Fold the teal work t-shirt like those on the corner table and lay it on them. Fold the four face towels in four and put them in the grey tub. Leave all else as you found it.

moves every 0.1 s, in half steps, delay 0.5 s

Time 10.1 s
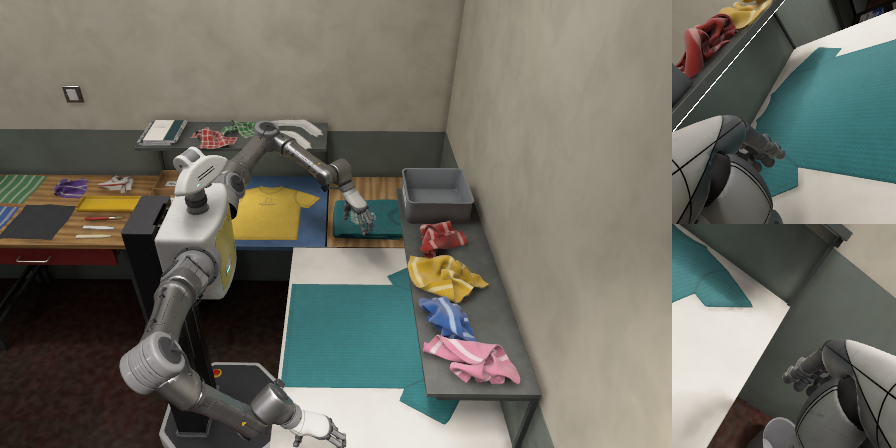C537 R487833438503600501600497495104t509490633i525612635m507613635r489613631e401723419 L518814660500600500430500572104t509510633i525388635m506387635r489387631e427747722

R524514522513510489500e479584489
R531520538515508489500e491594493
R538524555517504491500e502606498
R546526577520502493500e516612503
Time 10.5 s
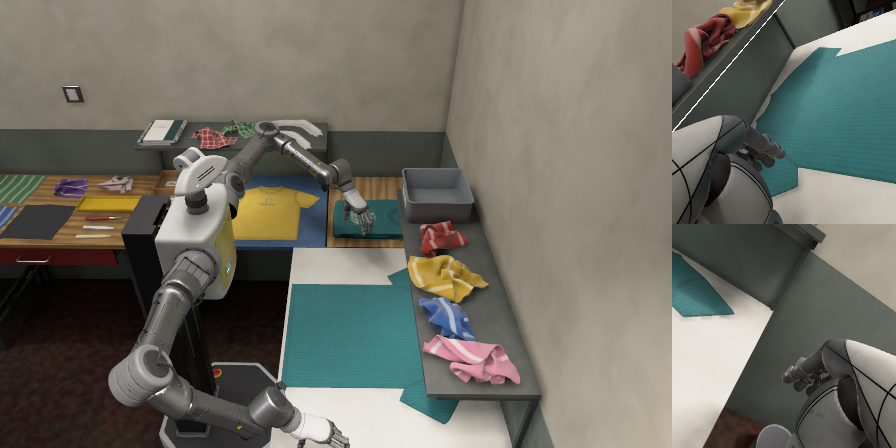C537 R490832436512599505598489486104t509490633i525612635m507613635r489613631e393731416 L518814660500600500430500572104t509510633i525388635m506387635r489387631e427747722

R551526599522496494500e537616511
R557522622522490494500e551614518
R561516646522486496500e570614529
R560506672522480496500e589610540
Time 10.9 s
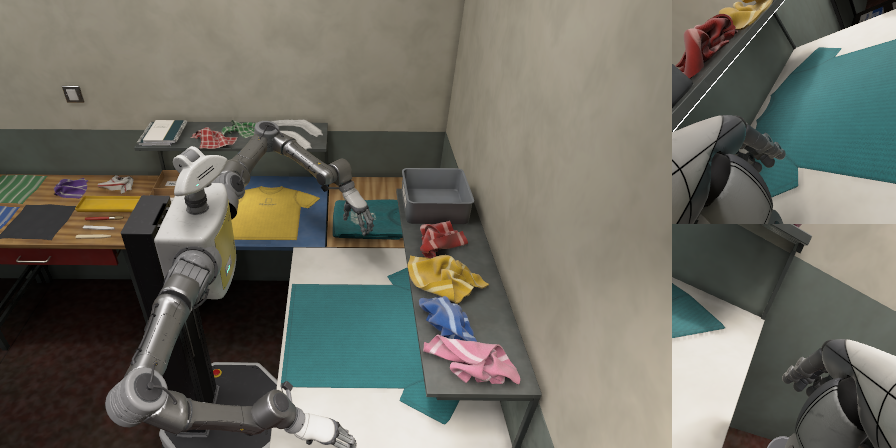C537 R496835441520597513596483477104t509490633i525612635m507613635r489613631e389749414 L518814660500600500430500572104t509510633i525388635m506387635r489387631e427747722

R556494692520472499500e604600551
R547480709516464499500
R534466724514458497500
R515454732510454495500
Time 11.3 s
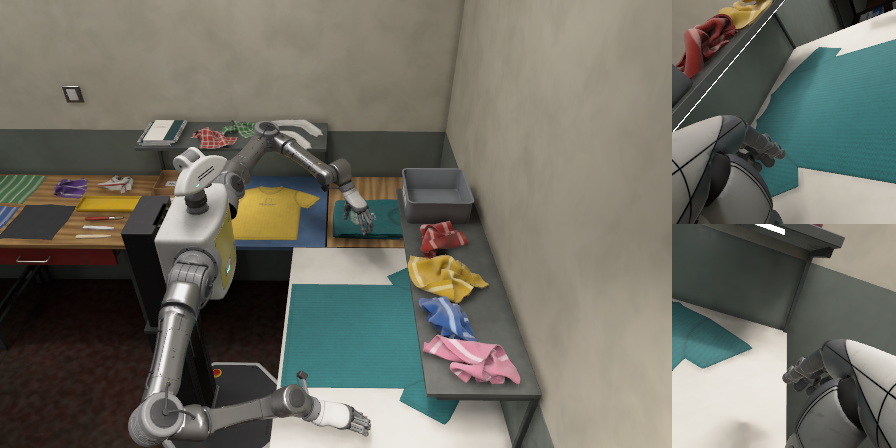C537 R508841462524593529596483477104t509490633i525612635m507613635r489613631e396773416 L518814660500600500430500572104t509510633i525388635m506387635r489387631e427747722

R493444733506448496500e639534592
R472438727502444494500
R453436714497442490500
R434438697491442489500
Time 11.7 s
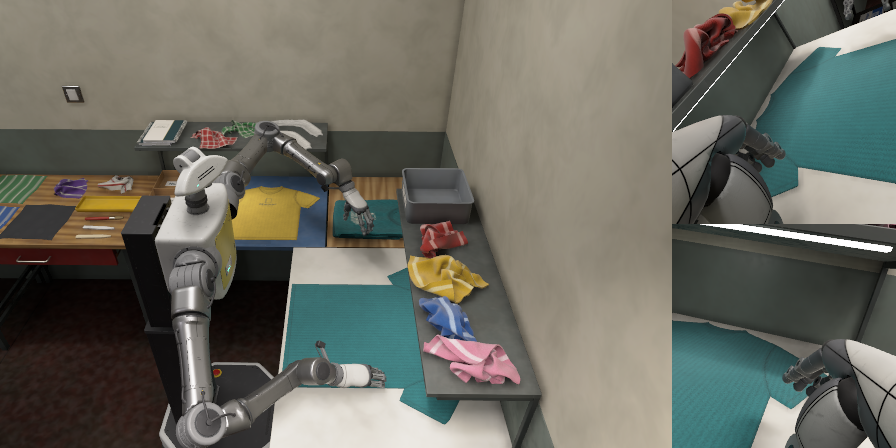C537 R521841503516587546599484495104t509490633i525612635m507613635r489613631e418794426 L518814660500600500430500572104t509510633i525388635m506387635r489387631e427747722

R416442676487442487500
R403450657485442485500
R395460634485444485500
R394470610483448483500
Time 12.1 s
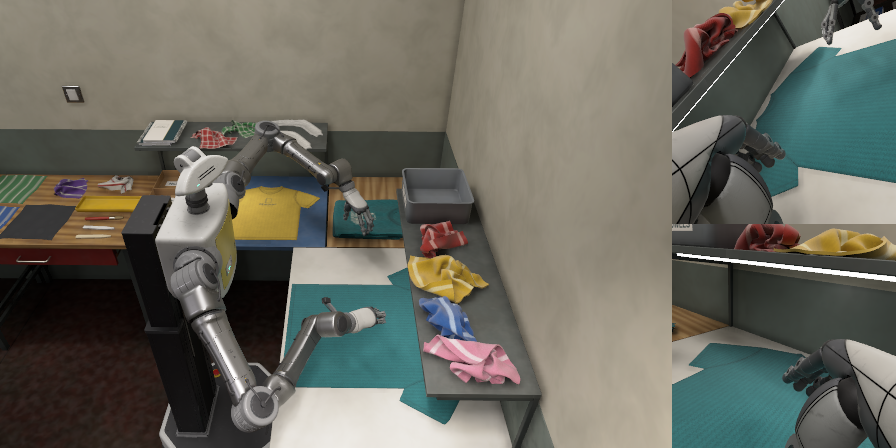C537 R521830554500585552593481531104t509490633i525612635m507613635r489613631e448802446 L518815660500600500430500572104t509510633i525388635m506387635r489387631e427747722

R396478588481450483500
R401488569479454483500
R410496553481458483500
R420500538483462483500e532442576
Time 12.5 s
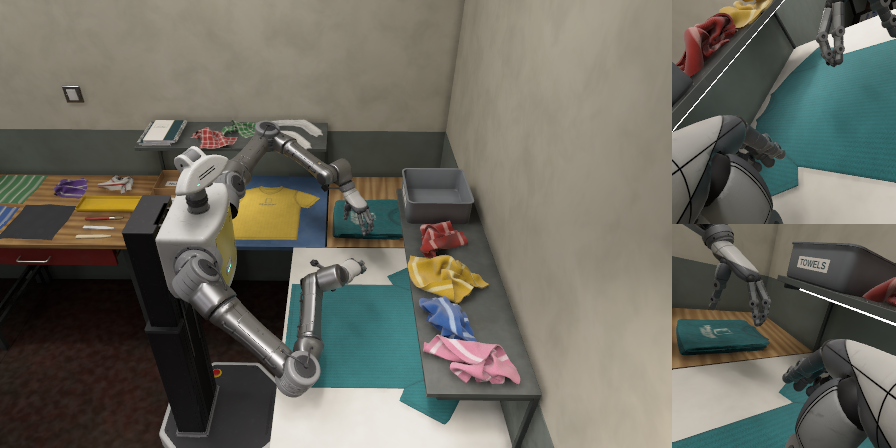C537 R504819594488590541569478569104t509490633i525612635m507613635r489613631e474795470 L518815660500600500430500572104t509510633i525388635m506387635r489387631e427747722

R432502525483468485500
R443504514485474487500
R455506509487478489500
R466506504489484493500
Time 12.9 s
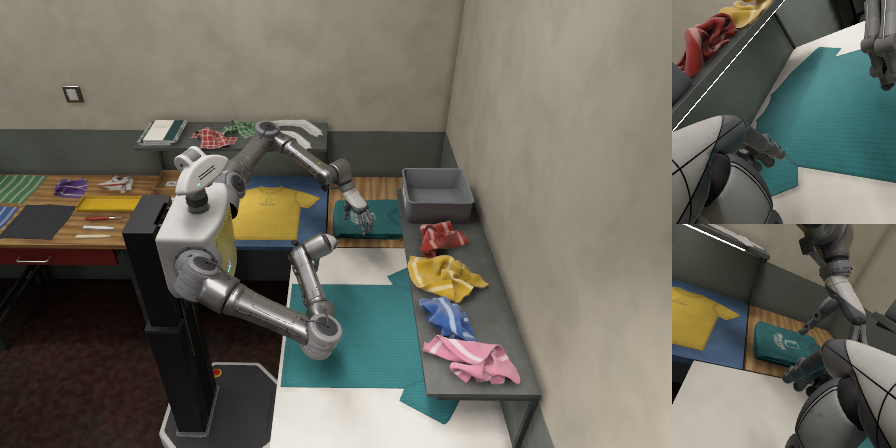C537 R483815614488597521536484592104t509490633i525612635m507613635r489613631e488783492 L518815660500600500430500572104t509510633i525388635m506387635r489387631e427747722

R476504502494490494500
R486500499498494496500
R494498498
hold
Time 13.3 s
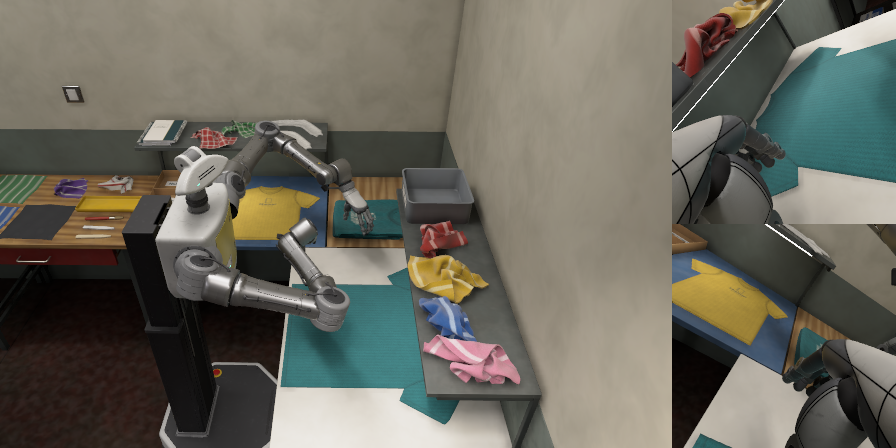C537 R468816620496600506511495599104t509490633i525612635m507613635r489613631e494773507 L518815660500600500430500572104t509510633i525388635m506387635r489387631e427747722

hold
hold
hold
hold
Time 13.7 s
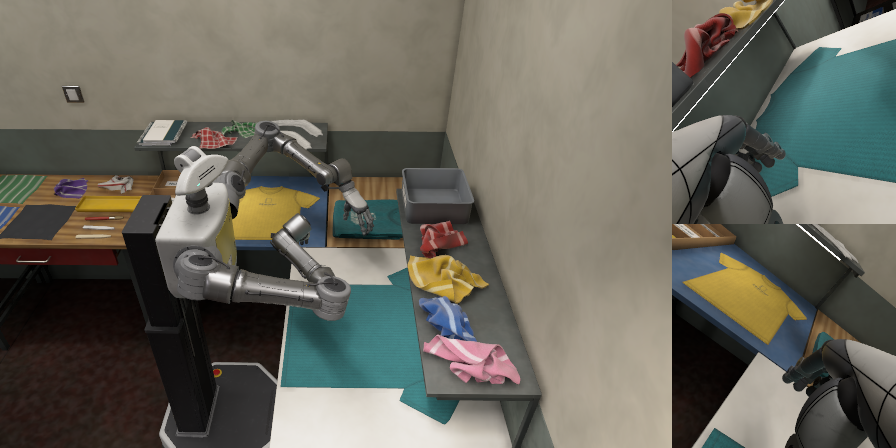C537 R463817621500600500502500600104t509490633i525612635m507613635r489613631e495769513 L518815660500600500430500572104t509510633i525388635m506387635r489387631e427747722

R496498496
hold
R496498496
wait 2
R498500498 L498500498
R498510498e502502500 L498508498e502516500
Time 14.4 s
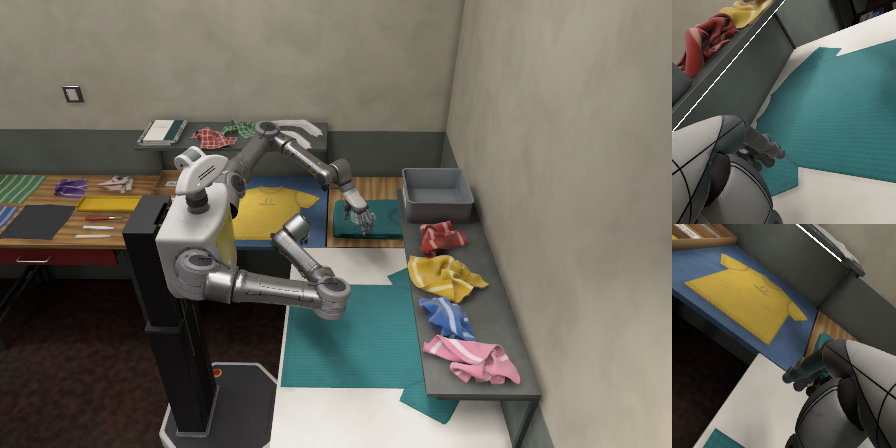C537 R463817621500600500501500600104t509490633i525612635m507613635r489613631e495769513 L518815660500600500430500572104t509510633i525388635m506387635r489387631e427747722

R498524498e502518500 L498524496e502532500
R498538498e500536500 L498538498e502544500
R500548498e498548500 L498548498e504550500
R498546498e500546500 L498544498e504548500
R498544498e500546500 L498544498e502548500
R498542498e500544500 L498542498e502548500
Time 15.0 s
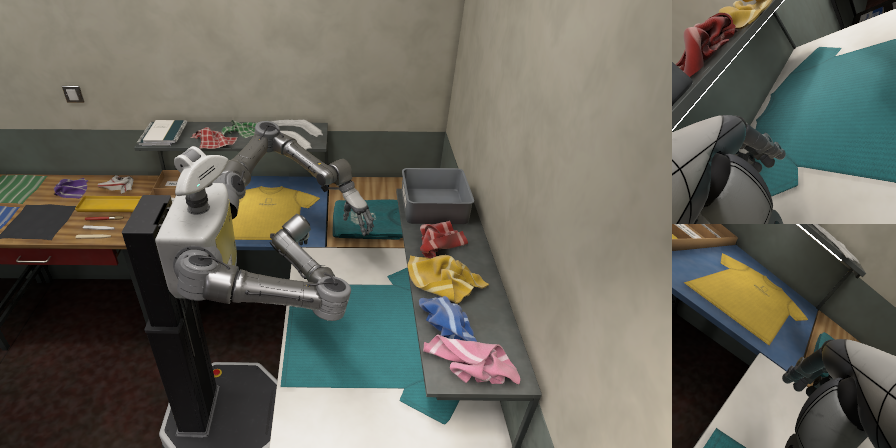C537 R463818621500600500501500600104t509490633i525612635m507613635r489613631e495770513 L518816660500600500430500572104t509510633i525388635m506387635r489387631e427748722

R498540498e500542500 L498540498e502546500
R498538498e500540500 L498538498e502544500
R498536498e500538500 L498534498e502542500
R498530498e502532502 L498530496e502538500
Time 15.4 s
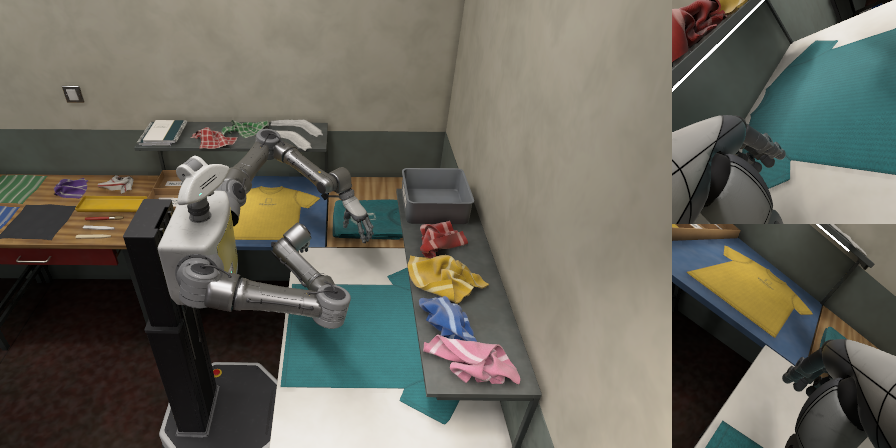C537 R463828621500600500501500600104t509490633i525612635m507613635r489613631e495779512 L518826660500600500430500572104t509510633i525388635m506387635r489387631e427757722

R498520498e502524502 L496520496e502532500
L498506498
hold
hold
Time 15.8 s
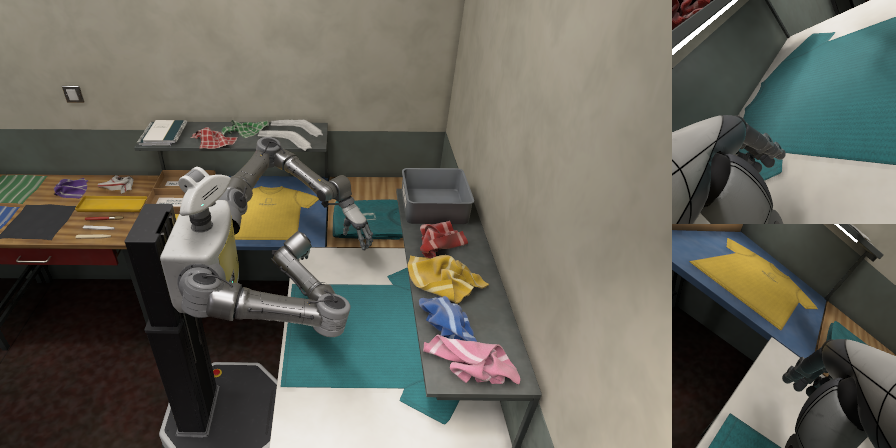C537 R463837621500600500501500600104t509490633i525612635m507613635r489613631e495788512 L518835660500600500430500572104t509510633i525388635m506387635r489387631e427767722

hold
hold
R496506498t500502501i500497501m500497500r500497500 L518508495500492500500t500497501i500503501m500503500r500503500
R494512498t501506501i500494501m500494500r500494500 L537518489500486500500t501494501i500506501m500506500r500506500
